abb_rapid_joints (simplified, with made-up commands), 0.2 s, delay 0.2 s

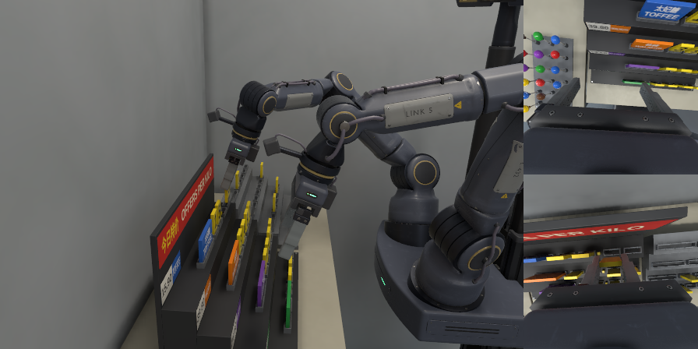R joints -13 49 41 64 -59 80 53, 582 19 253, 34 0 -94, -1 -100 0, 35. L joints 19 -3 12 102 -18 59 -5, 424 333 274, 34 0 -94, 0 -100 0, 107. Torso joints 473. Base. Camera 421 1008 620, 7 -94 -33, -100 -8 2
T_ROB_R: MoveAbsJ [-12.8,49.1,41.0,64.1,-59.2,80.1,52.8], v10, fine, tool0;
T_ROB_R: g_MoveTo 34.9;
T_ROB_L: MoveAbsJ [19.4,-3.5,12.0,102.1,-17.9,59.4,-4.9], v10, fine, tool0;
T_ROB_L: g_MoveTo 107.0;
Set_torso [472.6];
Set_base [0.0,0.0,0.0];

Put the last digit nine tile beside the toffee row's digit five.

T_ROB_R: MoveAbsJ [-12.0,51.1,39.7,64.5,-60.1,77.1,52.8], v40, fine, tool0;
T_ROB_R: g_MoveTo 27.1;
T_ROB_L: MoveAbsJ [19.4,-3.5,12.0,102.2,-17.9,59.4,-4.9], v10, fine, tool0;
Set_base [-0.1,-0.2,0.0];
